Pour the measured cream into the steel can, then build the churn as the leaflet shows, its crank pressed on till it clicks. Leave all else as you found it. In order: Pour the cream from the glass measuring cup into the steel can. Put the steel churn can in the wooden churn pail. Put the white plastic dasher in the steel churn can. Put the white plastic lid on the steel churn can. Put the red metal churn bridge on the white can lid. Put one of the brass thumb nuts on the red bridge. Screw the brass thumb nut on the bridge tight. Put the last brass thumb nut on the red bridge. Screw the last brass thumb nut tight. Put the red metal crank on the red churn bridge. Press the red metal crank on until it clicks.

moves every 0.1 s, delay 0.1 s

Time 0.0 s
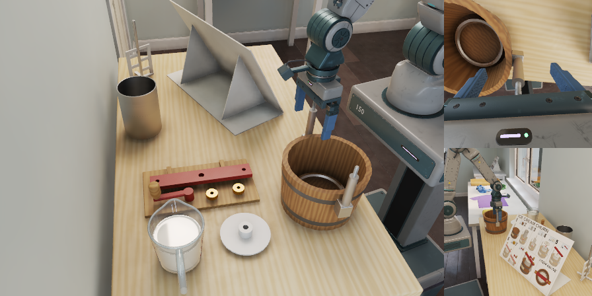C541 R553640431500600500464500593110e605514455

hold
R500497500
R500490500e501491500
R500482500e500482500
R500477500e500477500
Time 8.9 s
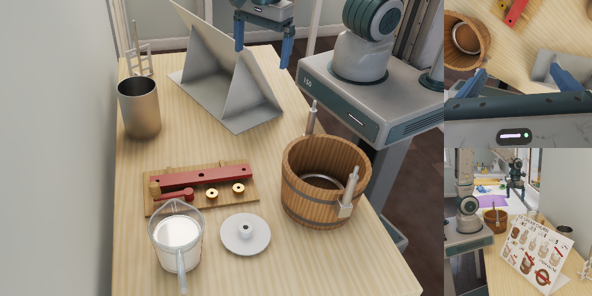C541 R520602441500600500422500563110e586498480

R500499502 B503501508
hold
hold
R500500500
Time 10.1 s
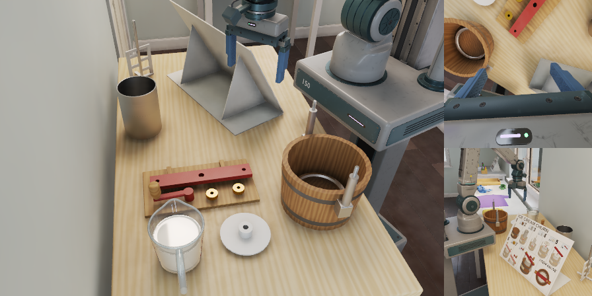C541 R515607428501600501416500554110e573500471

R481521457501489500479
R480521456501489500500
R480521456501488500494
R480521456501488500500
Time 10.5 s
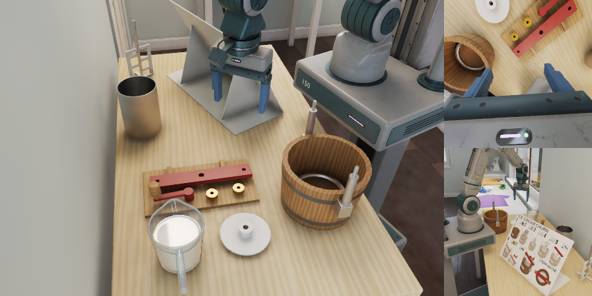C541 R506616410502600504408500539083e558507458

R480521457501488500494
R480520456501488500500
R480520456501489500494
R480521456501489500500
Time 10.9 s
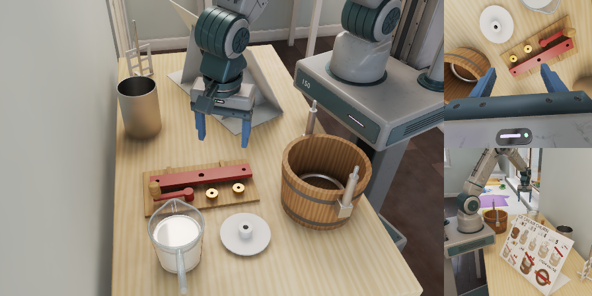C541 R498625391501600506402500522071e545519444

R479521457501489500494
R480521457501488500500
R480521457501488500494
R480521456501489500500
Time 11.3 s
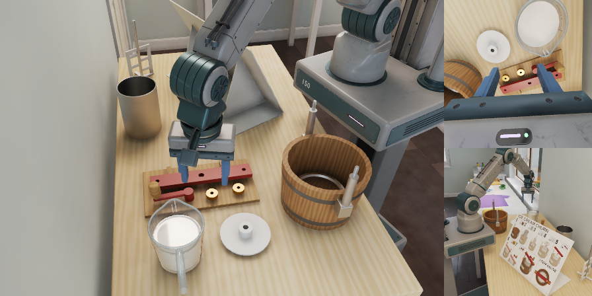C541 R490633375501600508400501507059e537531434

R479520457501489501495
R480519460501489501500
R482517464501490501500
R486514472500493500500
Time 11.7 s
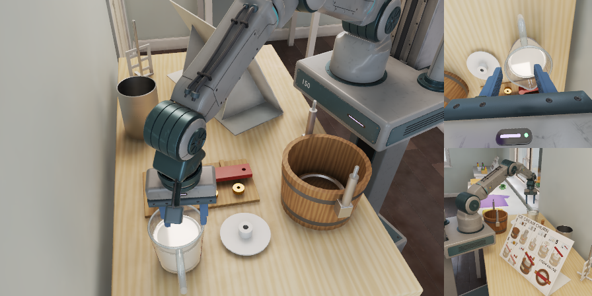C541 R481642357499599510400500491054e531553421

R491509481500495500500
R495504491
R499501497499499501497
R499499500499500501497
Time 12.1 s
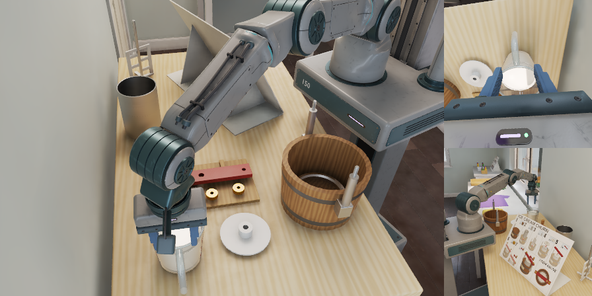C541 R478645350499599511401501484054e530570414

hold
hold
hold
R503510500500498500500
R505522500500497500500
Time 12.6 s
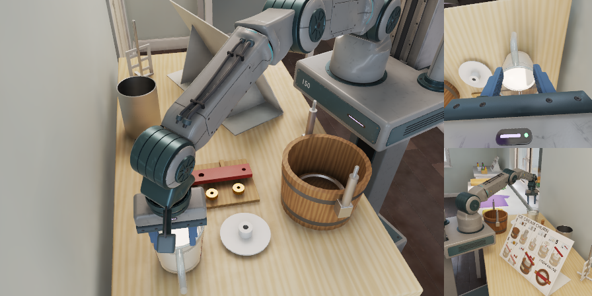C541 R478645350498599510401500484051e530569414

R504532501
R501534502
R499533503
R499530503
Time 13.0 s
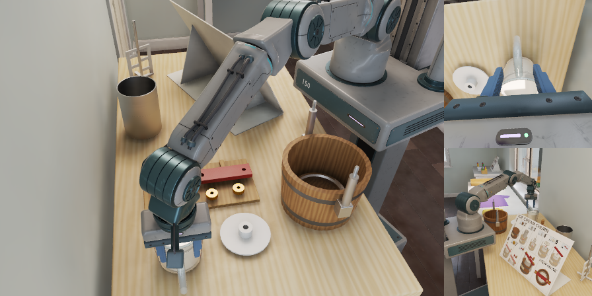C541 R479658351498599510402500482051e529574413

R500523503
R500515502
R500507501
hold
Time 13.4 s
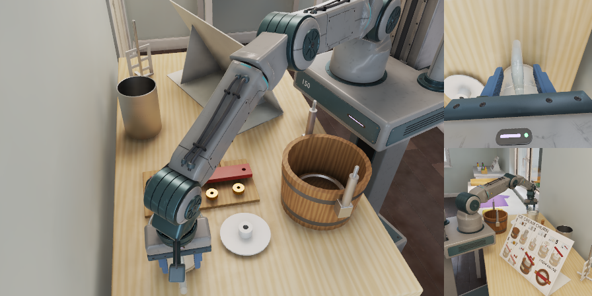C541 R479667352498599510402500482051e528578413

R500500500
R500500500500500500460
R500500500500500500460
R500500500500499500460
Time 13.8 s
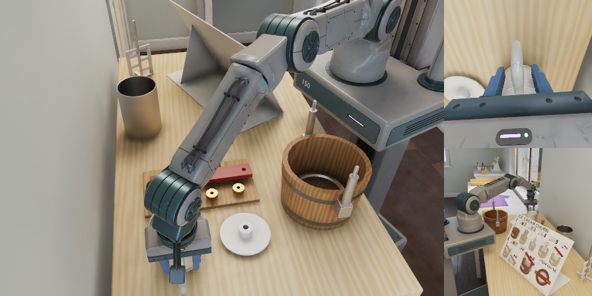C541 R479668352498599510402500482030e528578413

R500499501500500500485
R500499501500500500500
hold
hold
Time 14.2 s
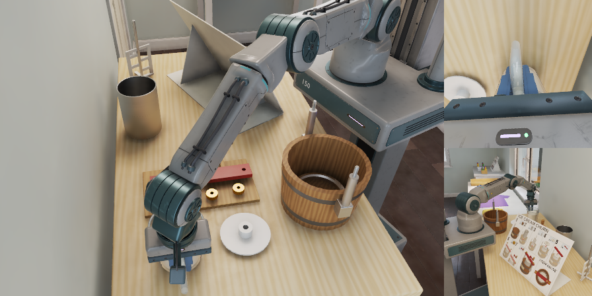C541 R479668352498599510402500481015e528578413

hold
R500489500
R500476501
R498461504
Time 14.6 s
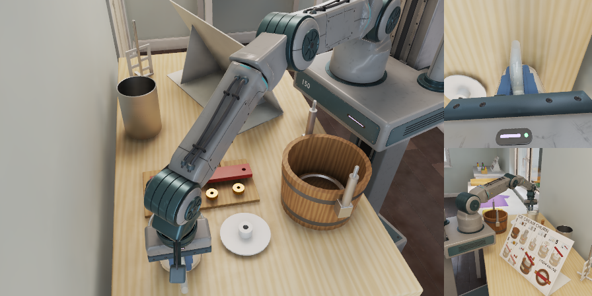C541 R479664351498600509402500481015e528575414

R497450510500500500500
R494450518500500500500
R491455527500500500500
R489463534500500500500
